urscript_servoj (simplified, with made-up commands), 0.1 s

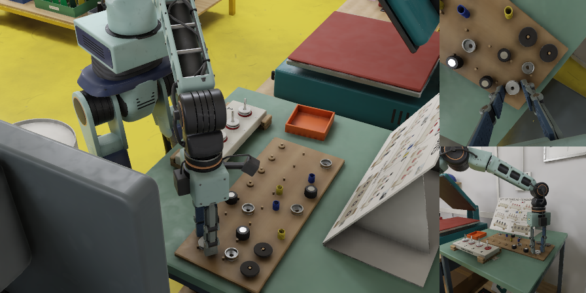R joints 17 64 -8 54 8 63 -95, 651 -237 35, 0 0 -100, 94 -34 0, 40. Torso joints 442. Base. Camera 1208 -640 771, -62 49 -61, 63 78 -1
servoj([0.2971, 1.1155, -0.1467, 0.9384, 0.1445, 1.0945, -1.6536])
rq_move(181)
set_torso([0.442])
set_base([0.000, 0.000, 0.0000])

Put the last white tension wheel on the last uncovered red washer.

servoj([0.2970, 1.1180, -0.1461, 0.9415, 0.1442, 1.0886, -1.6533])
